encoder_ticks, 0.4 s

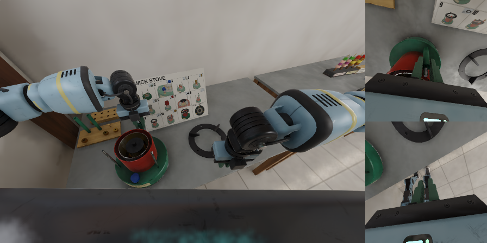R joints 108 41 -99 139 -96 83 -86, 295 -141 202, 2 1 -100, 6 -100 -1, 12. L joints 104 41 -95 102 -93 84 79, 474 193 186, -1 1 -100, 30 -96 -1, 17. Torso joints 481. Base. Camera 137 1 618, 64 0 -77, 1 -100 0
3280,2518,919,3629,957,2996,1075,12,3231,2511,963,3212,992,3007,2947,17,481,0,0,2048

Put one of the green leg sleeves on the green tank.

3279,2518,919,3629,957,2996,1075,12,3231,2509,963,3210,992,3007,2947,27,481,0,0,2048
